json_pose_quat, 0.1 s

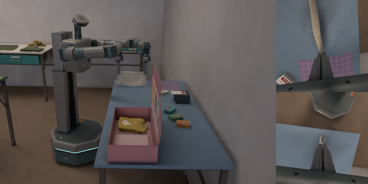R 431 55 122, 0 0 -100, -30 95 0, 2. L 668 133 122, 0 0 -100, -30 96 0, 2. Base. Camera 1259 -2016 752, -27 90 -34, 95 30 3
{"right": {"position": [0.431, 0.055, 0.122], "rotation": [0.000, -0.150, 0.989, 0.000], "gripper": 0.002}, "left": {"position": [0.668, 0.133, 0.122], "rotation": [0.001, 0.149, -0.989, -0.001], "gripper": 0.002}, "base": [0.000, 0.000, 0.000]}

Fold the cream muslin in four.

{"right": {"position": [0.430, 0.054, 0.146], "rotation": [0.003, -0.150, 0.989, -0.003]}, "left": {"position": [0.668, 0.134, 0.144], "rotation": [0.002, 0.149, -0.989, -0.002], "gripper": 0.000}}
